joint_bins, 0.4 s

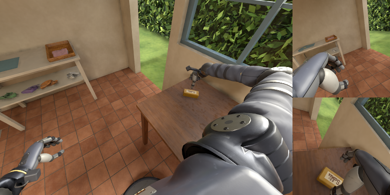R joints 37 87 -63 72 66 -34 51, 454 -712 141, 4 3 -100, 68 -73 0, 83, tips 15 -2 124, 24 97 125, 6 96 125, -10 40 66, -22 39 60. L joints 47 71 -81 129 -3 -34 102, 470 171 192, 28 -45 -85, -94 8 -35, 30, tips 15 -24 124, 21 -70 126, 4 -69 125, -13 -70 122, -27 -72 109. Torso joints 791. Base. Head -35 48. Camera 115 -45 701, 55 -38 -74, -57 -82 0

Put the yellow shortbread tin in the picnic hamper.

121 114 124 109 113 134 141 213 128 129 128 128 128 128 128 128 128 128 128 128 128 128 127 128 128 128 128 128 128 128 79 128 128 128 128 128 128 128 128 128 128 128 128 128 128 128 128 128 128 128 128 128
